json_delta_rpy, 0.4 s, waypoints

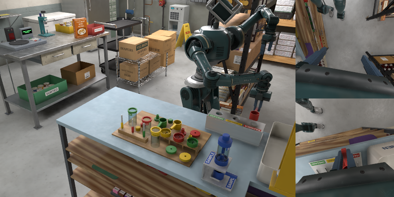R 504 -165 120, 1 -1 -100, 96 28 1, 13. L 304 247 351, 0 0 -100, -1 100 0, 110. Base. Camera 1022 -1518 861, -66 59 -47, 66 75 1

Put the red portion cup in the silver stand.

{"right": {"position": {"x": 5.5, "y": 3.2, "z": -38.0}, "rotation": {"roll": 0.3, "pitch": -0.4, "yaw": 0.2}, "grip": 0.08}, "left": {"position": {"x": -0.4, "y": 0.0, "z": 0.8}, "rotation": {"roll": 0.0, "pitch": 0.2, "yaw": -0.4}}, "base": {"forward": 0.5, "left": 0.0, "turn_left": 0.0}}
